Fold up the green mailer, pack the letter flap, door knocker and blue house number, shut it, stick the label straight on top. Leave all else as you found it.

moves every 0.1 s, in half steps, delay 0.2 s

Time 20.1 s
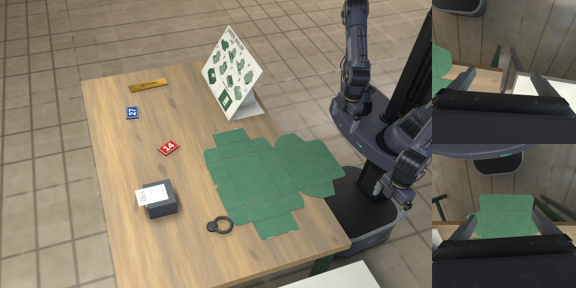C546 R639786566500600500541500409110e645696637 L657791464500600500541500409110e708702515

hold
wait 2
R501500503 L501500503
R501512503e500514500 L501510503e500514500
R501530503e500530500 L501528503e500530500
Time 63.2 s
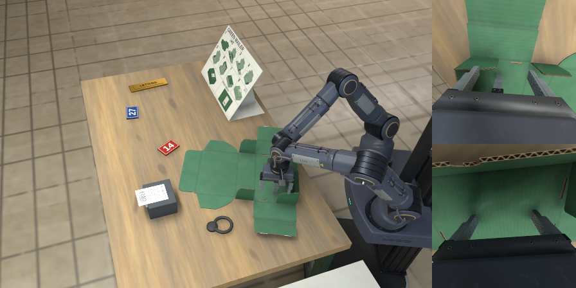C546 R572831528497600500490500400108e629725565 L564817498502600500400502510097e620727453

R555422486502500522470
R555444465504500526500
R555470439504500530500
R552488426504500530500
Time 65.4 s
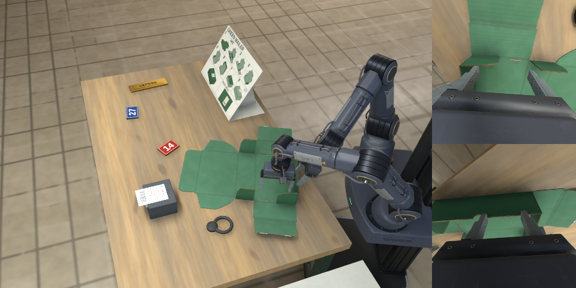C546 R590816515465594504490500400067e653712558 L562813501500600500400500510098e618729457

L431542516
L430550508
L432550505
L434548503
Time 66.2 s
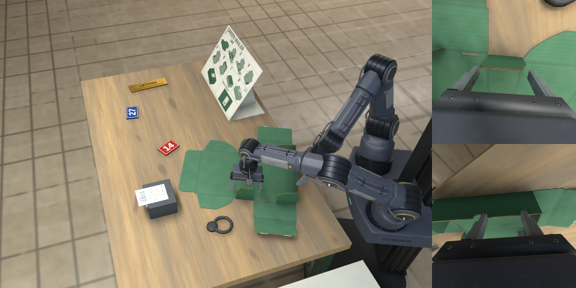C546 R590816515465594504490500400067e653712558 L537828507501600500400501510098e601749468

L514496471
L523494486
L524480498
L522468500
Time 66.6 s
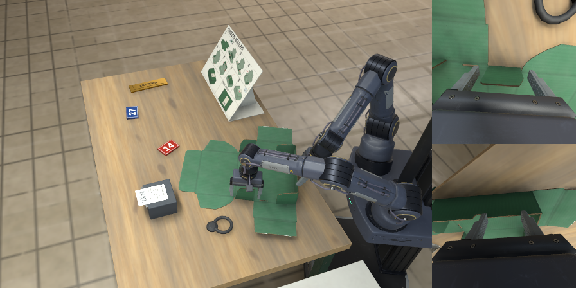C546 R590816515465594504490500400067e653712558 L538828500500600500400500510098e603745463

L526460498
L534462497
L544464496
L552470498
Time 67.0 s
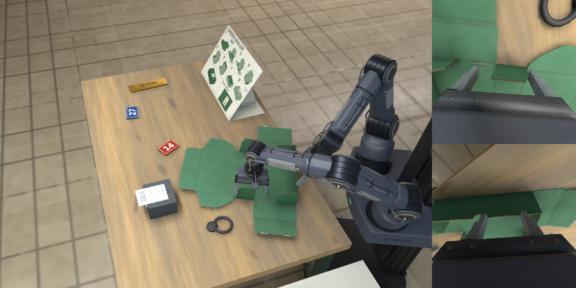C546 R590816515465594504490500400067e653712558 L542821500499600500400499509099e608739460

L562476497
L568484497
L572496494
L572506494
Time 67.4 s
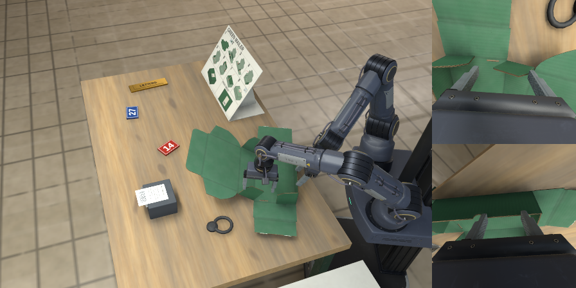C546 R590816515465594504490500400067e653712558 L552814499498600500400498509099e616731457

L572516494
L564524495e520488480
L540530495
L518530497500500494472
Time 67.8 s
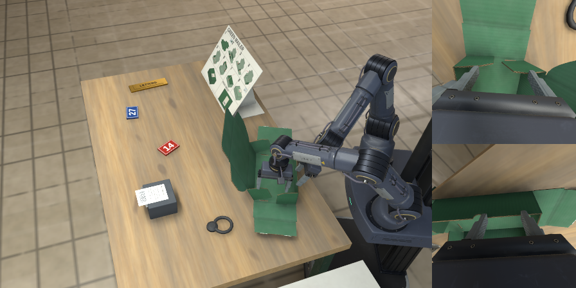C546 R590816515465593504490500400067e653712558 L565814499497600500400497510098e623725453

L504526500
hold
hold
hold
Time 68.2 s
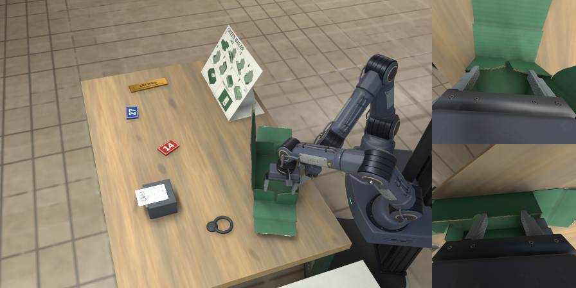C546 R590816515464593504490500400067e653712557 L569816498497600500400497509097e624725452

hold
R500518502
R500498502
R499476508500500496497
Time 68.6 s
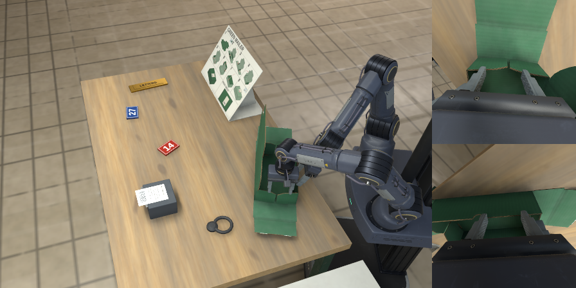C546 R590816515464593504490500400067e653712557 L570817498502600500400502510071e622726452

R488472545500500496500
R479484584500500494500
R473494609497500492500
R472496605497500492500
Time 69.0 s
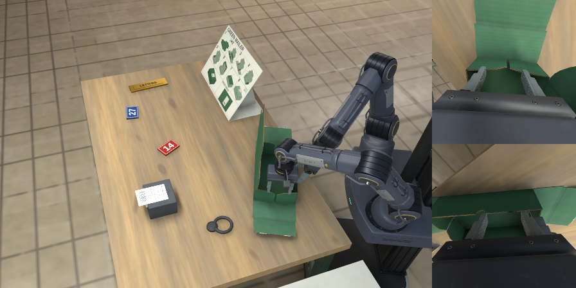C546 R588812521467594504490501400064e653711565 L569817498501600500400501510070e622726452

R474496604500500494500
R473496609502500494500
R474496606500500494500
R472496605500500494500
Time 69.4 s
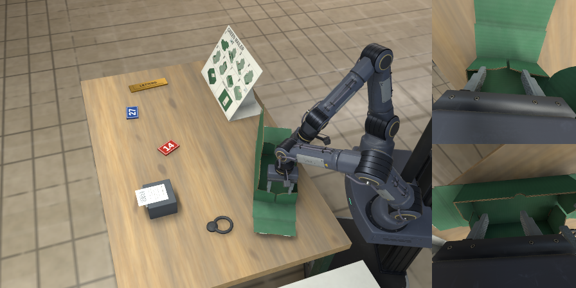C546 R582811544472596502491500400064e654712578 L569817498501600500400501510070e622726452

R472496607500500494500
R474498606501500492500
R480502606503500492500
R488510605503500490500
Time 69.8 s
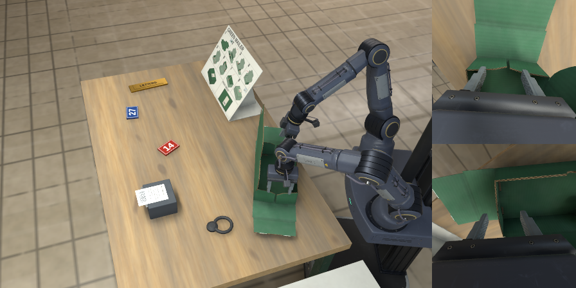C546 R576811566476597502491500400064e653713587 L569817498501600500400501510070e622726452

R501520606507502487500
R511530609509502483500
R516534605511502483500
R515536607511502483500
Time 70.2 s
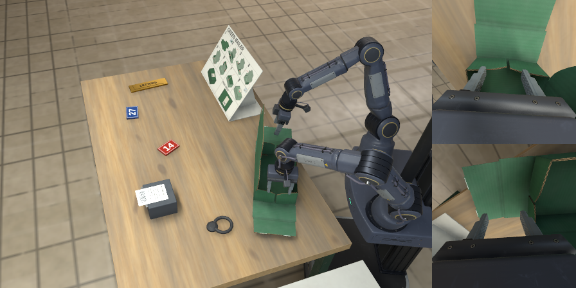C546 R574813588485599505491504401064e650716592 L569817498501600500400501510070e622726452

R514536601511502483500
R514542593509500485500
R511562565507500489500
R506576528
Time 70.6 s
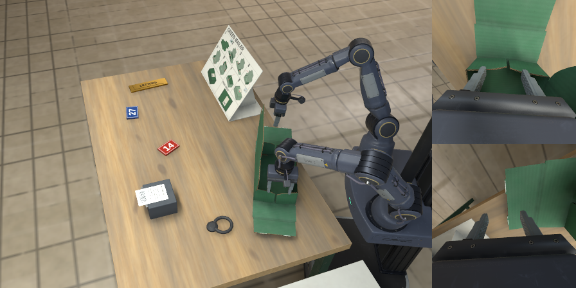C546 R577821610498599512490512401064e643721596 L569817498501600500400501510070e622726452

R503556508502500498500
R502520502
hold
hold
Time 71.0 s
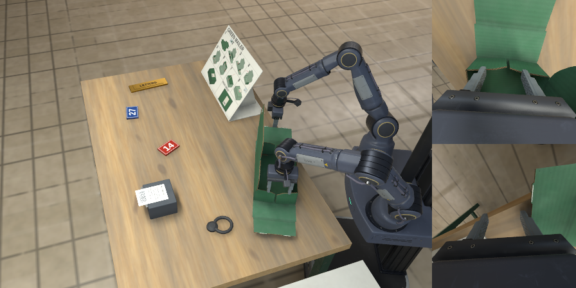C546 R578833616501599514491514401064e637725597 L569817498501600500400501510070e623726452

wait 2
R500498496
hold
R500500496
hold
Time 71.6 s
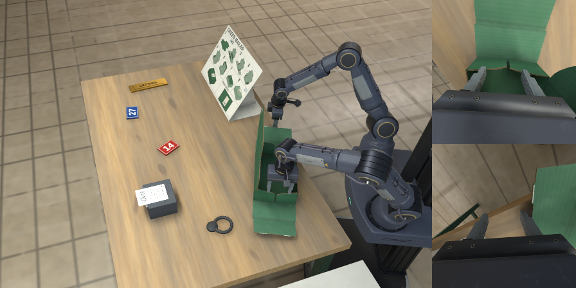C546 R578833616501599514491514401064e637725597 L569817498501600500400501510070e622726452

hold
hold
R499496490500502500500
R496490480
R498476476496500500500
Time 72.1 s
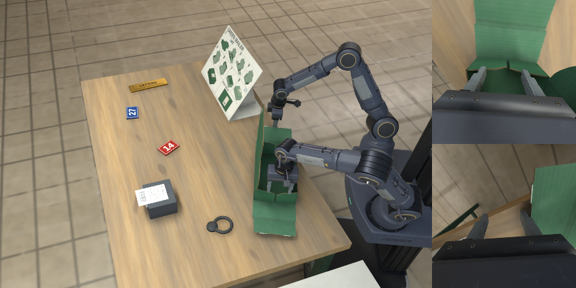C546 R578833615501599514491514401064e637725597 L569817498501600499400501510070e622726452

R498458476490500501500
R497436464482500501500
R496424454476500504500
R495418442470500504500
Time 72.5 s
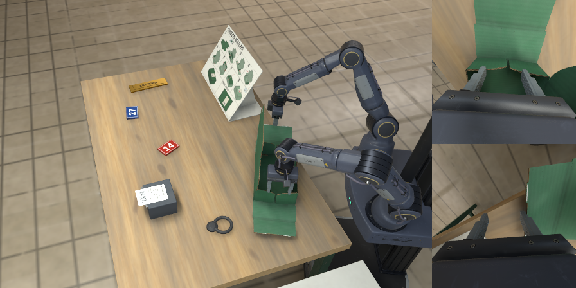C546 R577825611501600508490508401063e641722597 L569817498501600499400501510070e622726452

R495424434468500503500
R492434426468500503500
R492446420466500505500
R491464416464500505500
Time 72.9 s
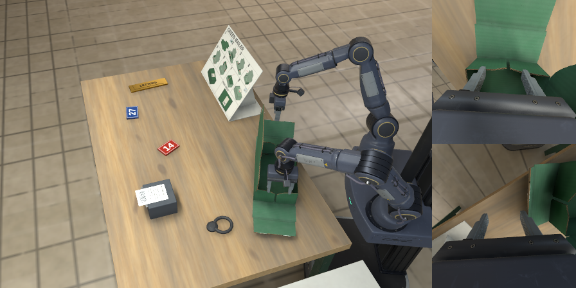C546 R576810598499599487490487401063e648719599 L569817498501600499400501510072e622726452

R493478414462500503500
R493492408460500503500
R493502408458500503500
R493514412454500506500
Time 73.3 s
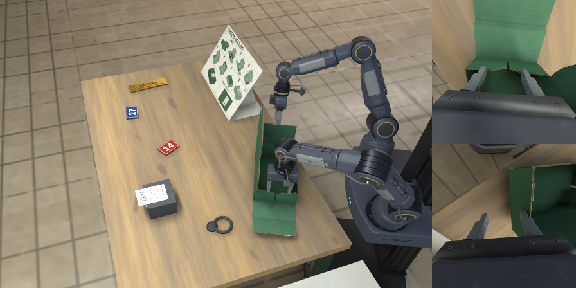C546 R574805580496592461491461408063e648720600 L569817499500600500400500510070e622726452

R494524424454500506500
R495536434460500503500
R495544442476500502500
R498546456514500499500
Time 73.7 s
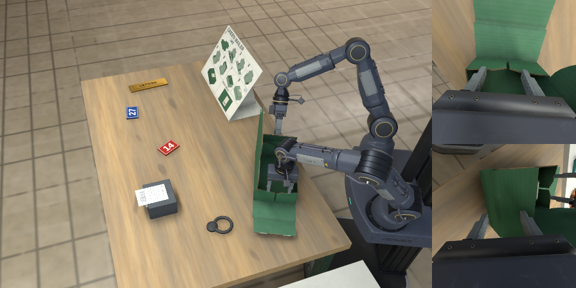C546 R573809564494576435493434425064e643724605 L569817499500600500400500510070e622726452

R500542472552502498500
R491536483575508510500
R481532493580514526500
R474524504575514538500
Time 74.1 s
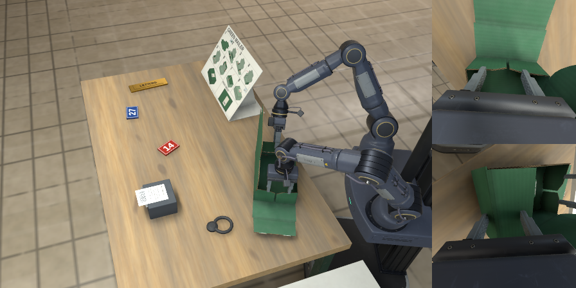C546 R572818557491590456492456411064e640722595 L569817499500600500400500509070e623726452

R475520510565510541500
R479520516547506538500 L500514496500500502500
R486520521524502530500
R492522527511502517500
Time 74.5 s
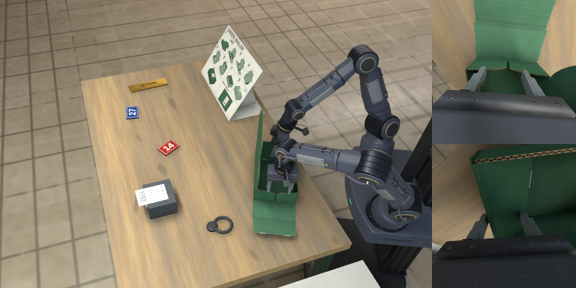C546 R567823559465594499491496401064e644716573 L569817498501600500400501509070e622726452

R498520526504500506460
R501514518502500502500
R503508508
R502508500
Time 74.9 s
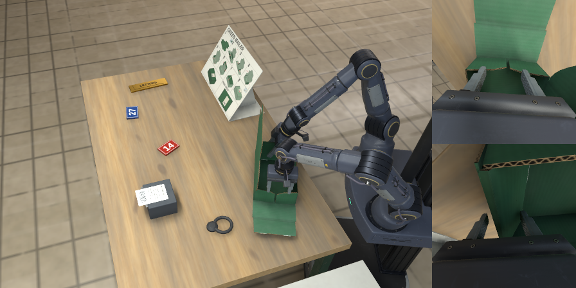C546 R566827563458591504491500400064e643716570 L569817498501600500400501509070e623726452

R502510500
R502512502
R502516502500500500466
R502514500
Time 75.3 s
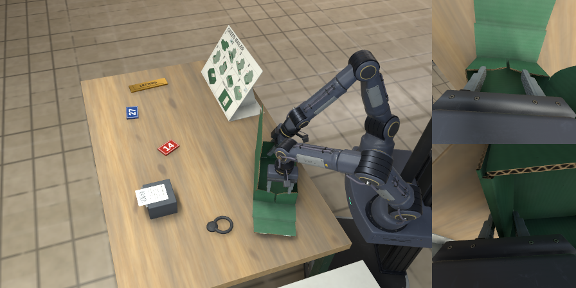C546 R566829563458590504490500400024e641717569 L569817498501600500400501509070e623726452

R502510500
hold
R502510498500500498497
R502520498
R502534498
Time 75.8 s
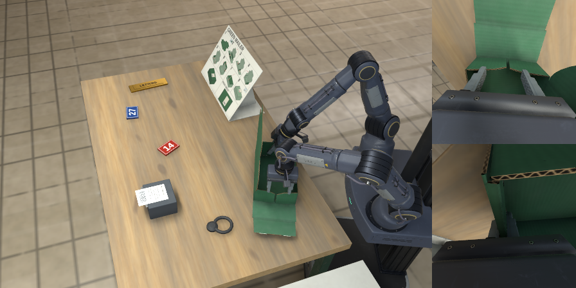C546 R566830564457590504490500400009e641717568 L569817498500600500400500509070e622726452

R502544498
R498500500500500500507 L498500500500500500500
hold
hold
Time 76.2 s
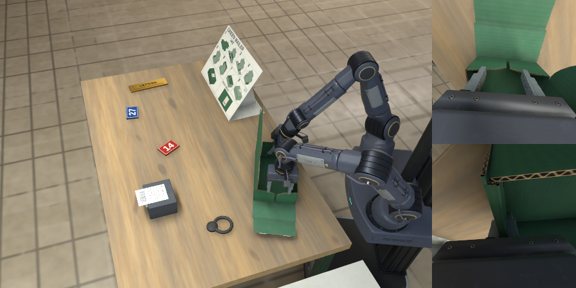C546 R566830564458590504490500400009e641717568 L569817498501600500400501509070e622726452

hold
hold
R502498500500500500490 L504502500
L504510500
R502500500500500500507 L504516500
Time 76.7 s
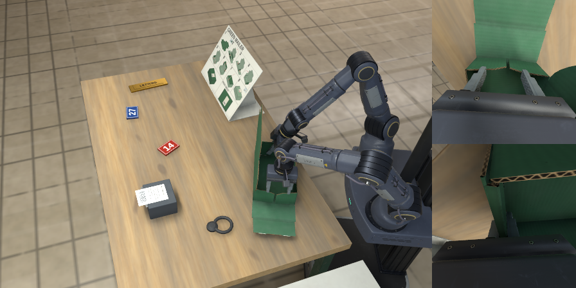C546 R565830564458590504490500400009e641717568 L568817498500600500400500509070e623726452

R502510498 L502516500
R502520498
R502524498
R502528498
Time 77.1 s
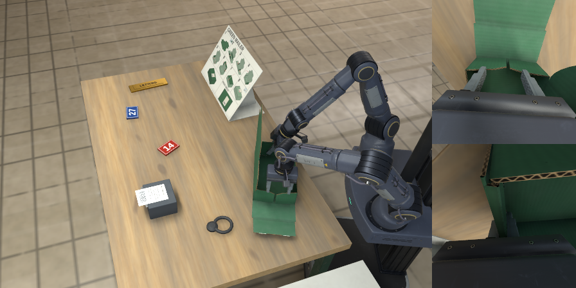C546 R566830564457590504490500400009e640717568 L568817498500600500400500509070e622726452

R502532500
R502536500
R500538500
R500534498 L502516500
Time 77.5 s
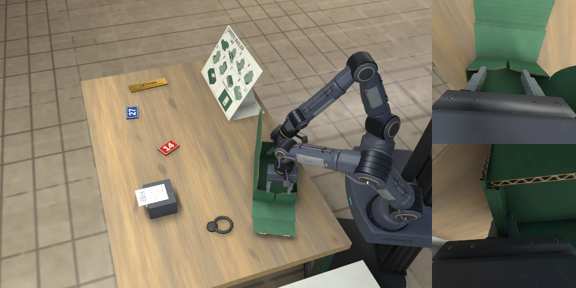C546 R566832564458591504490500400009e639718568 L568817498500600500400500509070e622726452

hold
R498530498500500502510
R498528498498500504506
L502512500
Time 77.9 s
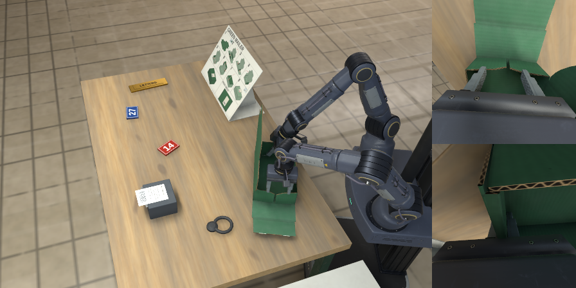C546 R566833564460591504490500400020e638719568 L568817498500600500400500509070e622726452

L502494500
R496526502502500506500 L502476494500494500494
L494468470500460502500
R496522502 L483476441500424502500
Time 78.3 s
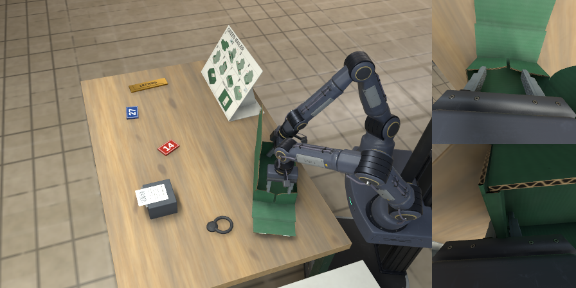C546 R566833563460592503491499400016e638719570 L568815498501600500400501508070e623726452

R496504502 L480488423500406502500
R496486502 L481498415498408502500
R496484502 L486510403494412504500
L492524394492420505500
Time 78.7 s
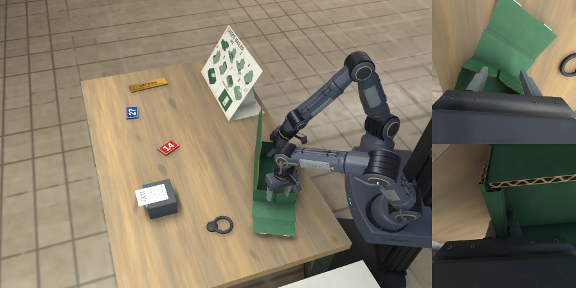C546 R566832563460592503491499400016e639718570 L564812483499600500413499450064e628723449

R502496500 L491532388491422507500
L491536390489424507500
L491538392489426507500
L494544400490432505500
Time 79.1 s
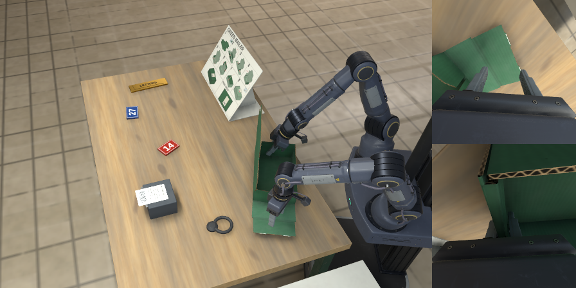C546 R565831563458591504491500400016e640717569 L562818461497600492455492411064e630722447

L497562432492452505500
L499578466496474502500
L501558490498490500500
L502522498
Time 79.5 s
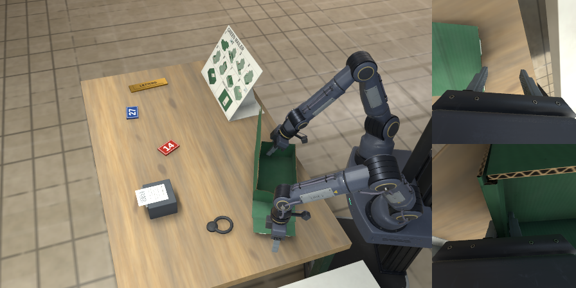C546 R565831563458591504491500400016e640717569 L561831446499599487490486401064e625726446

L502500502
hold
hold
hold
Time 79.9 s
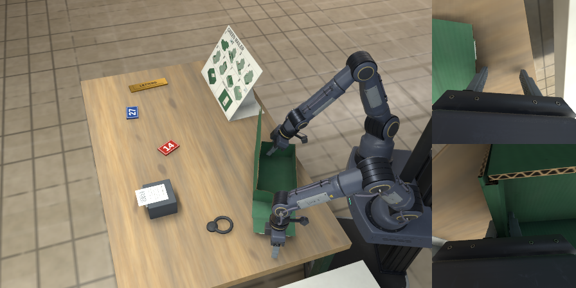C546 R565831564458591504491500400016e640717569 L561834445499599486491486401064e623727446

R502500502 L500500504
hold
R502500502
R502500502
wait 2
R502500502500500500484 L505496512
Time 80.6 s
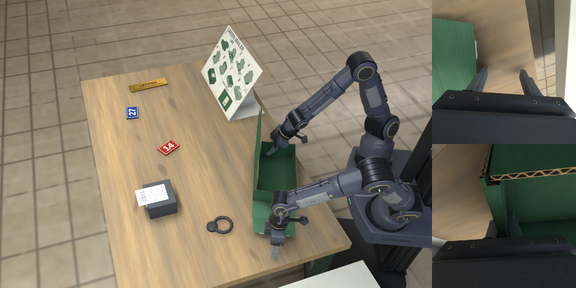C546 R565831564458591504491500400016e640717569 L561834446499599486490486401064e623727446

L506490522
L506474524504500502500
L504456522508500501500
L505438532518500499500
R502498496 L506422544526500496500
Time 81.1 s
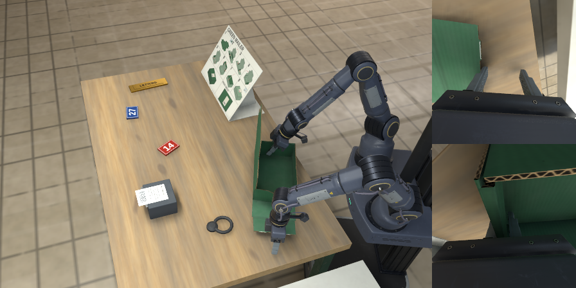C546 R566831564458591504490500400009e640717569 L561831449498599488491488401063e626725447

L506420556530500498500
L507424566530500498500
L508436574530500498500
L508446580534500497500
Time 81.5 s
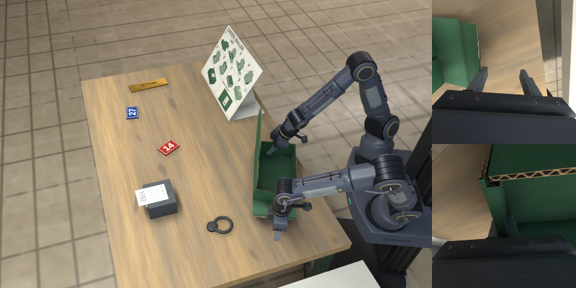C546 R566831564458591504490500400009e640717569 L562816458500600505491505401064e632722444

L509462584538500497500
L511478585540500495500
L511492589540500495500
L509502590542500497500
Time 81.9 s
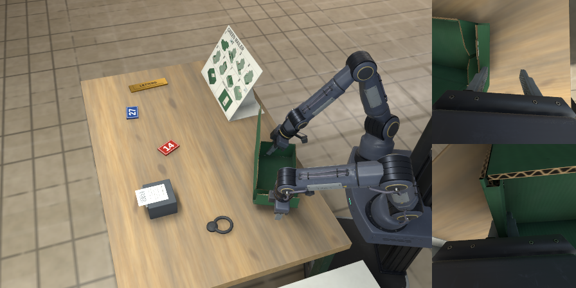C546 R566831564458591504490500400009e640717569 L564806475502596529491529405064e634721442

L509514586546500496500
L508526578548500496500
L507536566540500497500
L508544555522500498500
